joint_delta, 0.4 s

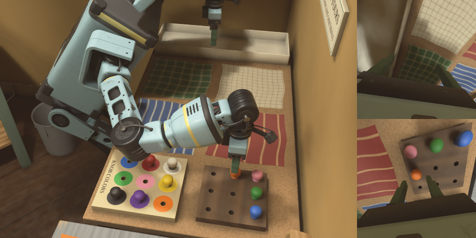R joints 106 76 -47 86 84 -112 15, 480 -560 890, 0 1 -100, -14 -99 -1, 50. L joints 147 19 -85 104 113 -97 87, 431 29 961, 0 0 -100, 0 -100 0, 110. Torso joints 263. Base. Camera 346 -1299 1730, -3 74 -67, 100 3 -1

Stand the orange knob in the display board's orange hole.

R476517448508510579503500 L501500501499501499500500 B500500500
